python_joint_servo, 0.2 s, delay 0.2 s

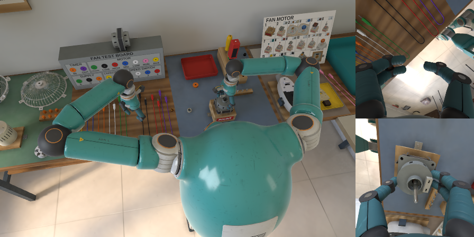R joints 91 53 -69 120 87 -90 71, 391 -96 115, 1 0 -100, 97 26 1, 65, tips 0 -42 145, 12 40 147, -12 40 147. L joints 84 109 -61 134 -71 84 -93, 317 345 202, -1 0 -100, -76 -65 1, 32, tips 0 25 130, 12 -24 131, -12 -24 131. Torso joints 454. Base. Camera -254 233 1068, 52 -7 -85, -15 -99 -1
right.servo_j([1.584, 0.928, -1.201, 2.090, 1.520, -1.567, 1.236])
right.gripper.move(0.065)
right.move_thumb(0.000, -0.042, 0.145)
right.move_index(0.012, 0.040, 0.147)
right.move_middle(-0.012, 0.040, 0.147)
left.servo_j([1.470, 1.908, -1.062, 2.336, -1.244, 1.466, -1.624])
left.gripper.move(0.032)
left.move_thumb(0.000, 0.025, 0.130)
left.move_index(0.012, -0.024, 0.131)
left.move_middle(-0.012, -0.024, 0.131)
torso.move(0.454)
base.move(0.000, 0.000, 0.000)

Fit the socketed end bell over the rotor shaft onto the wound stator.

right.servo_j([1.584, 0.927, -1.202, 2.090, 1.520, -1.567, 1.245])
right.gripper.move(0.073)
right.move_thumb(0.000, -0.047, 0.146)
right.move_index(0.012, 0.044, 0.147)
right.move_middle(-0.012, 0.045, 0.147)
left.move_thumb(0.000, 0.025, 0.129)
